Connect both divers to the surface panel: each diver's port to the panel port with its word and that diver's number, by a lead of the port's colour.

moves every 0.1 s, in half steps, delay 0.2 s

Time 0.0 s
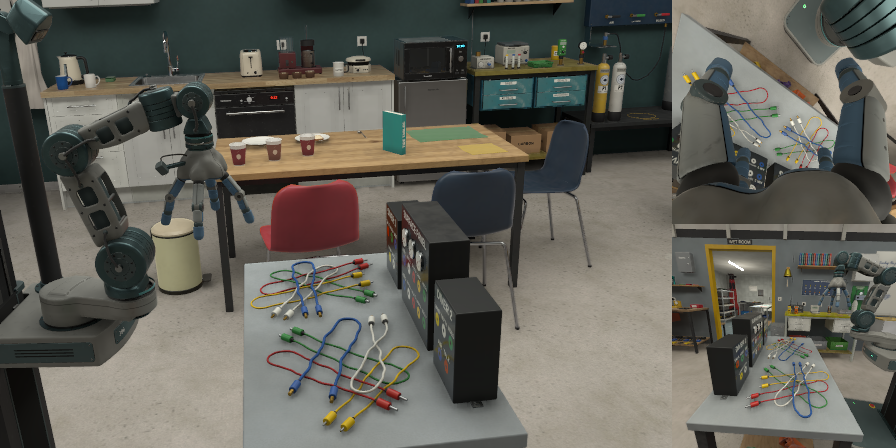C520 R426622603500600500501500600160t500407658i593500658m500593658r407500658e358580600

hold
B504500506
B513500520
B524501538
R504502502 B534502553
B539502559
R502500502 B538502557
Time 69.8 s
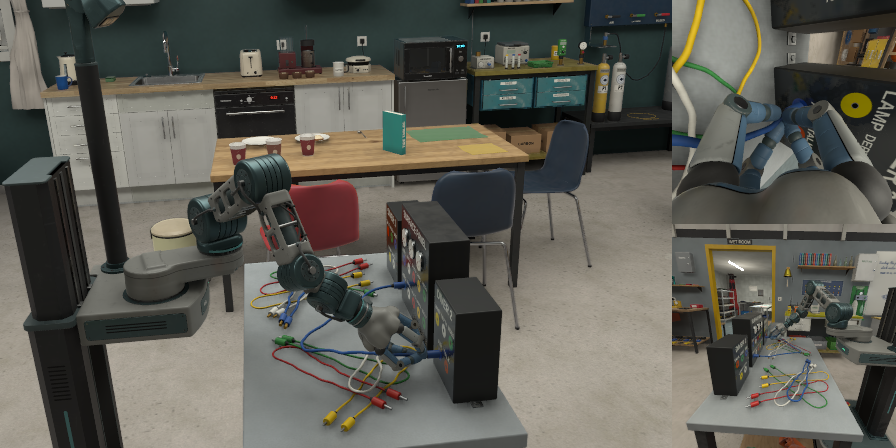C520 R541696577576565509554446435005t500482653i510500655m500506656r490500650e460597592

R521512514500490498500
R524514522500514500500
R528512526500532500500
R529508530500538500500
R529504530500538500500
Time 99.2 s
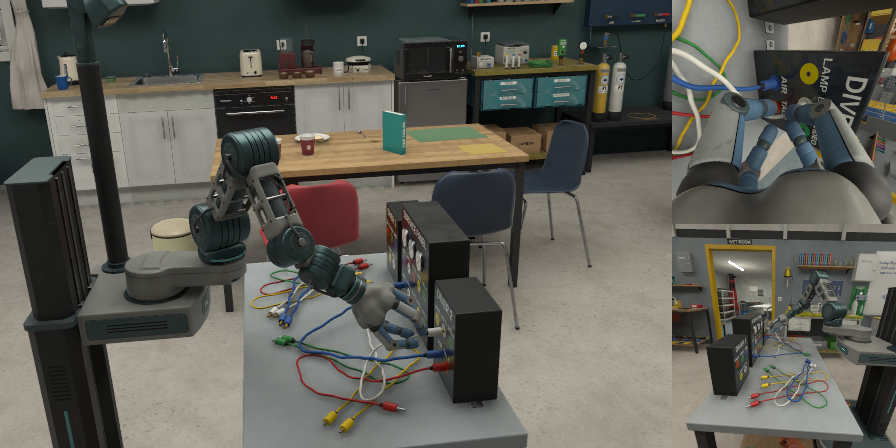C520 R538679571576564510554446436021t500474657i514500657m500515657r474500658e455582588

R508504501i499500500m500495500
R512502501i501500500m500494500
R516500505m500493499
R523498506t500507497i487500493m500487492r512500495
R527500512500496500500t500520490i468500479m500471478r530500483
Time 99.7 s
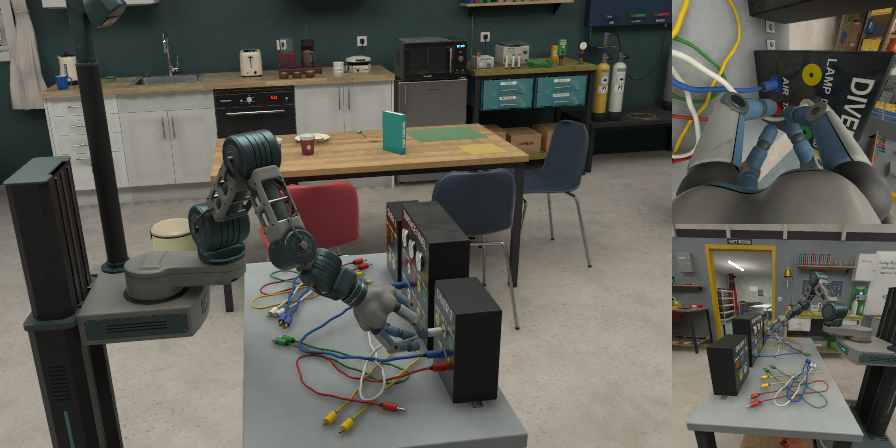C520 R539680571576564510554446436018t500474657i512500658m500511659r474500658e456583588

R531498513500490500500t500530482i455500462m500459461r543500469
R537498513500484498500t500526483i453500459m500457459r536500472
R541498514500484498500t500522486r529500477
R542496518500496496500
R542496522500510496500
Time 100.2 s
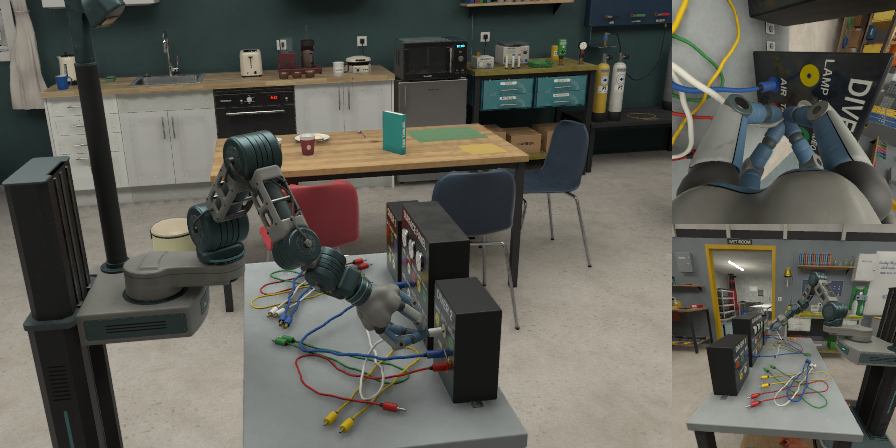C520 R541679571574565514558447438004t500484652i511500657m500507657r491500650e457584587

R535500527500524498500t500520487r527500478
R535502527500528496500
R536504523500512496500
R536506519500494498500
R533506513500484498500
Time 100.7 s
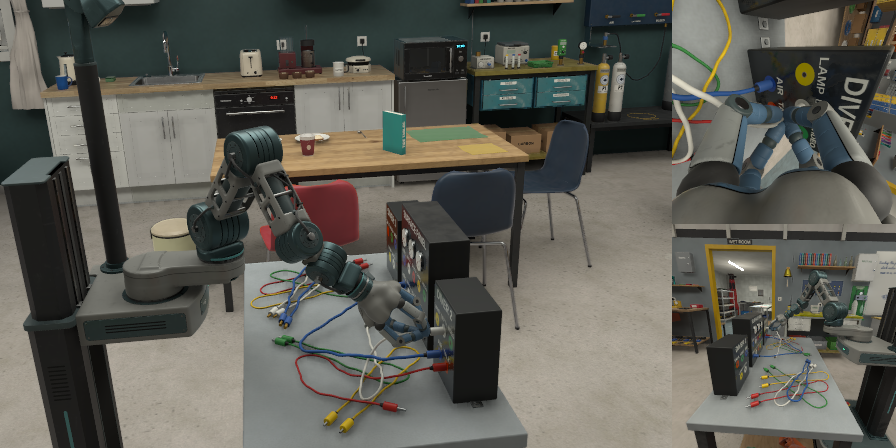C520 R541679572576565504549446432004t500484652i511500657m500507657r491500650e457582593

R531504511500484498500
R529504513
R529504515500494498500
hold
hold
